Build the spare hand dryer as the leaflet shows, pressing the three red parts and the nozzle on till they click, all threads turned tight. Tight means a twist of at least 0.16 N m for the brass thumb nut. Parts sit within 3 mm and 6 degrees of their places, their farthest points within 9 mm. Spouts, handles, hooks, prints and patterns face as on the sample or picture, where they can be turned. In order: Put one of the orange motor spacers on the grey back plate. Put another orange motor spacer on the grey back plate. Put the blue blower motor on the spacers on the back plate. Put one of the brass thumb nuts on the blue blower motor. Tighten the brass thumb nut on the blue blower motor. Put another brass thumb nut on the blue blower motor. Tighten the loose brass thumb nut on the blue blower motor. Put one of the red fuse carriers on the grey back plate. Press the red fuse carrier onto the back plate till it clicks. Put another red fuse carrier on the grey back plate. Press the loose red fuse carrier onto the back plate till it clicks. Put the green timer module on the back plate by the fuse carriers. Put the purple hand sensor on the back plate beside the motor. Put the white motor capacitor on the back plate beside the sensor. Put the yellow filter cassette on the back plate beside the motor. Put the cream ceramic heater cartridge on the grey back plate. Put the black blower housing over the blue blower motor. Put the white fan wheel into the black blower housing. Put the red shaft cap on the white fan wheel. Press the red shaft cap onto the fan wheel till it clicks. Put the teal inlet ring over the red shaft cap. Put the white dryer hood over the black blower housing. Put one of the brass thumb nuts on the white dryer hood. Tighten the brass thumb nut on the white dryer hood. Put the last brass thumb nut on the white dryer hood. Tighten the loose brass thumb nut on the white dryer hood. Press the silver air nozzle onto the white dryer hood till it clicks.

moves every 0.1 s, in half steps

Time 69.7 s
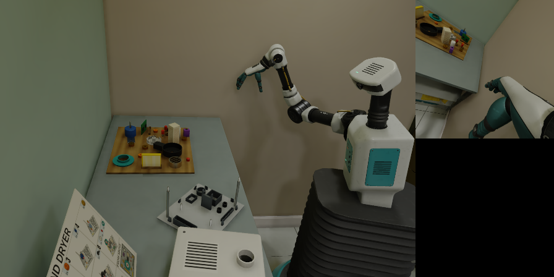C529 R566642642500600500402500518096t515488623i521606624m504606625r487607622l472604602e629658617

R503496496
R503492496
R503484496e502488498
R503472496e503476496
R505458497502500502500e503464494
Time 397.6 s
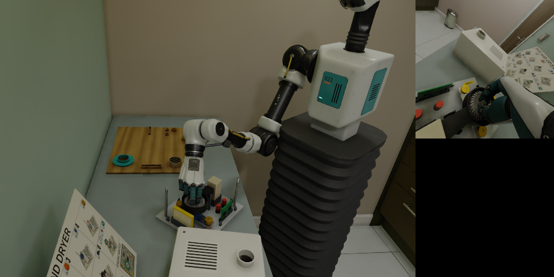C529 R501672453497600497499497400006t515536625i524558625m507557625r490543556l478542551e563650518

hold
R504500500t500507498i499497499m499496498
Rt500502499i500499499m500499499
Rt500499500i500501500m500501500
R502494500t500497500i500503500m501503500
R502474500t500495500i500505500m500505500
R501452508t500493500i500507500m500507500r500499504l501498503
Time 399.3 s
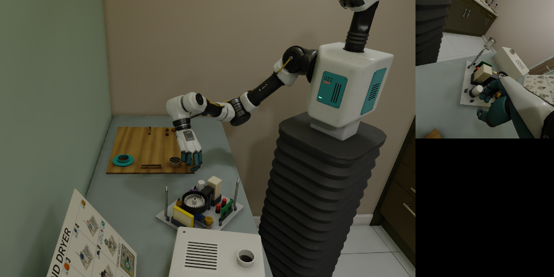C529 R497670500499600498554499416021t515529625i524564625m507565625r490540565l479539559e542640566

R489522618502450498500
R490520616502454500500
R490520608502462500500
R493518598502468500500
R494518584502474500500
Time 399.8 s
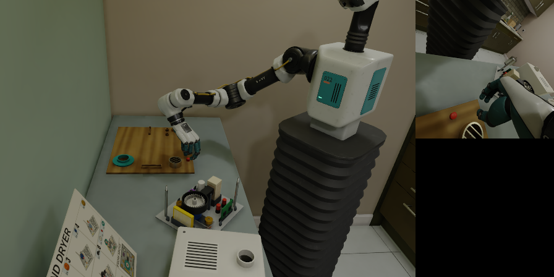C529 R494676528500600499580499441021t515529625i524564625m507565625r490541566l479539559e538630582

R496516568502480500500
R498520548502488500500
R497520530502494500500
R501514514
R502504504
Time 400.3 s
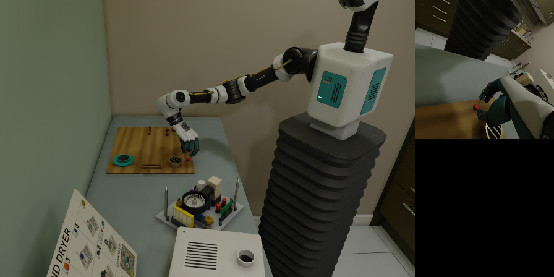C529 R493681540500600500586500449021t515529625i524564625m507565625r490541566l479539559e539627586

hold
hold
hold
hold
R500496496
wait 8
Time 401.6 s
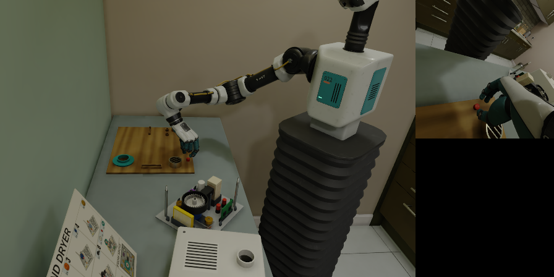C529 R492681539500600500586500449021t515529625i524564625m507565625r490541566l479539559e539628585

R502508498
R502518498
R502526498
R502524498
R502522498
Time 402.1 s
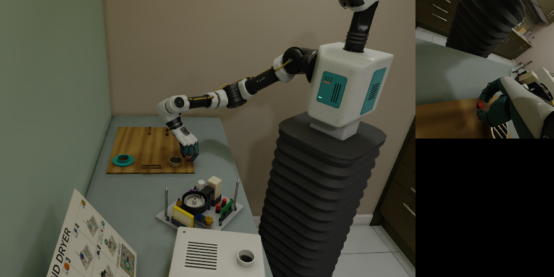C529 R492686539500600500586500449021t515529625i524564625m507565625r490541566l479539559e540630583

R502516498
hold
hold
hold
Rt500505500i500496500m500495500
R502500498
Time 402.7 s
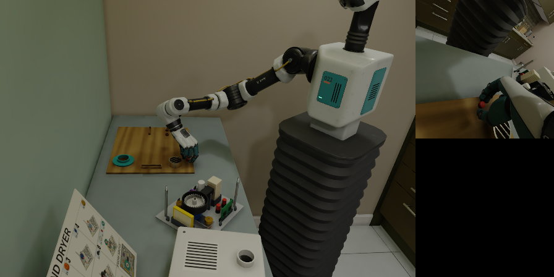C529 R492688539500600500586500449017t515530625i524562625m507563625r490541566l479539559e540632582

Rt500506500i500496500m500495500
Rt500507499i500495500m500495500
Rt500507499m500495500
Rt500507499i500495500m500495500
Rt500504499i499499500m500499500
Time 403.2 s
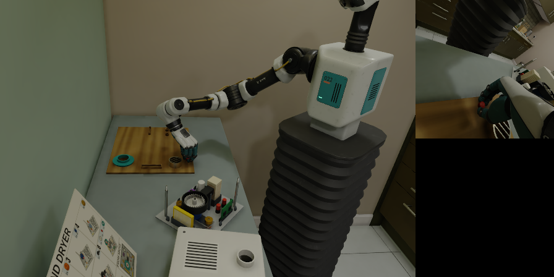C529 R492688539500600500586500449009t515533625i524557626m507557626r490541566l479539559e540632582

Rt501509497i499498499m499498498r500500499l500500499
Rt501514495i499496498m499496497r500500497l501500497
Ri499495497m499495497
Ri499494498m500494498r500500497l501501497
Rr500500497l501501497
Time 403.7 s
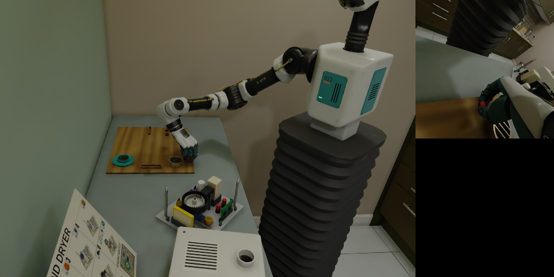C529 R492688539500600500586500449007t515536624i524558625m506557625r490541562l479539556e540632581

hold
Ri498493498r500500497l500500498
Rl500500498
Rr500501497
hold
R502496498i499494498l500501499
R502476496r499501498
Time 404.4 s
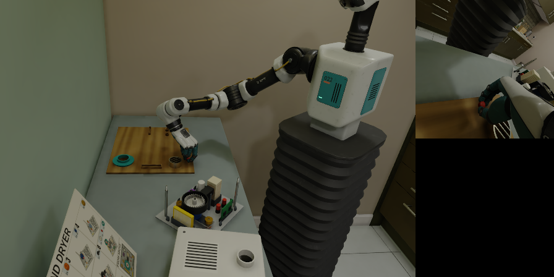C529 R492688539500600500586500449007t514535624i524558625m506556625r490541557l479540552e540632582

R503454488
R505440462500506500500
R510442433500516500500r500501499l500501499
R511452405500524500500
R512466389500530500500
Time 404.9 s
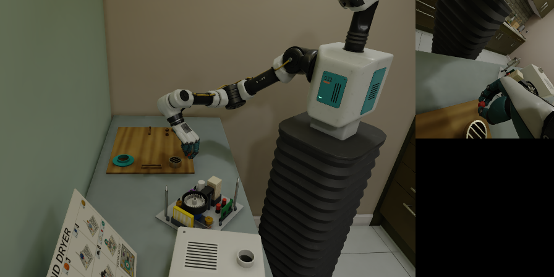C529 R494676525500600500580500440007t514535624i524558625m506556625r490543556l478542551e539631580

R513474381500534500500
R515474381500538500500
R515474381500540500500
R515474381500542502500
R515474383500542502500
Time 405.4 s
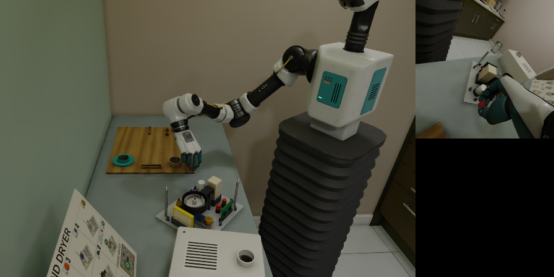C529 R497670496500600501555501417007t514535624i524558625m506556625r490543556l478542551e542642560

R515474383498540502500
R515476383498538500500
R513476383500536500500
R512476393500532502500
R513478401500528502500
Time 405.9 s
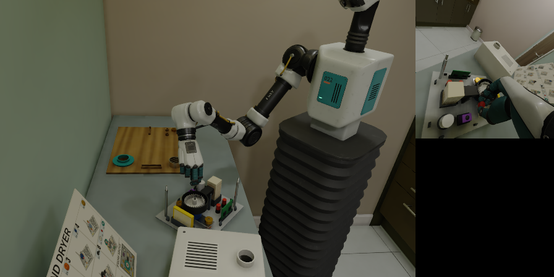C529 R499665467500600500527500404007t514535624i524558625m506556625r490543556l478542551e550647531

R511484419500520502500
R510488431500516500500
R509498449500510502500
R507504463500506502500
R506506480
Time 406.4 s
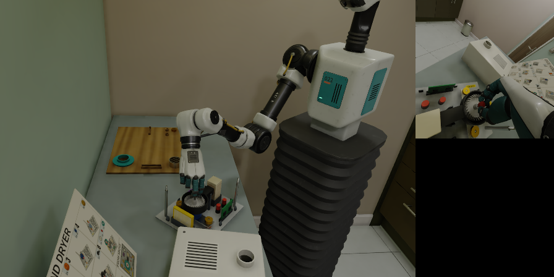C529 R501664453500600500517500401007t514535624i524558625m506556625r490543556l478542551e556646515

hold
hold
R502496500
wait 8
R502500500498500500500
R502504500
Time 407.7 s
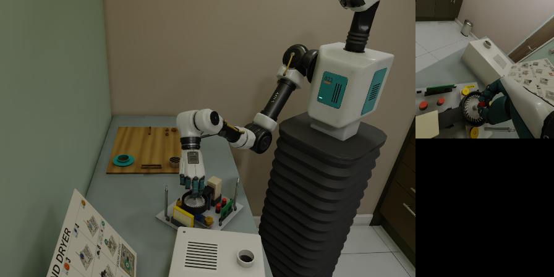C529 R501665453500600500517500401007t514535624i524558625m506556625r490543556l478542551e556645514

R502508500
R504508500
R504508500
R504508500
R502508500
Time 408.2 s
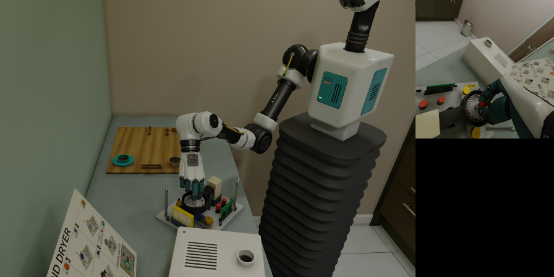C529 R501667453500600499517499401007t514535624i524558625m506556625r490543556l478542551e557646515

R502508500
R502508500t501509498
R504510500t501510497
R504510500t502511497i499493497m500495497
R504508500500500498500
